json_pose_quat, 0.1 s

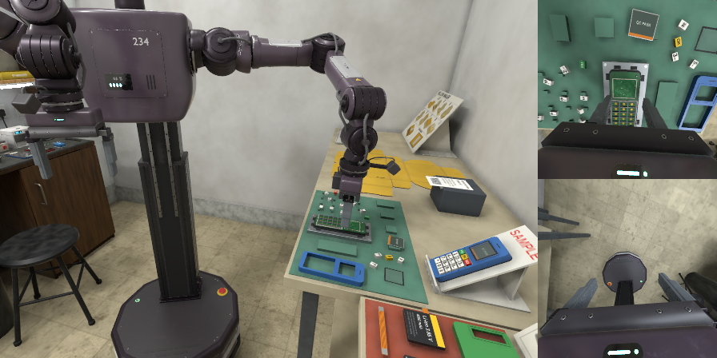R 370 -61 1058, 0 0 -100, 0 -100 0, 110. L 355 526 900, 0 0 -100, 88 -47 0, 54. Base. Camera 947 222 1276, -90 15 -40, 16 99 2
{"right": {"position": [0.370, -0.061, 1.058], "rotation": [0.001, 1.000, 0.000, 0.000], "gripper": 0.110}, "left": {"position": [0.355, 0.526, 0.900], "rotation": [0.001, 0.858, 0.514, 0.000], "gripper": 0.054}, "base": [0.000, 0.000, 0.000]}

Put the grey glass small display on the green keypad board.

{"left": {"position": [0.386, 0.569, 0.899], "rotation": [0.000, 0.866, 0.500, 0.001], "gripper": 0.049}}
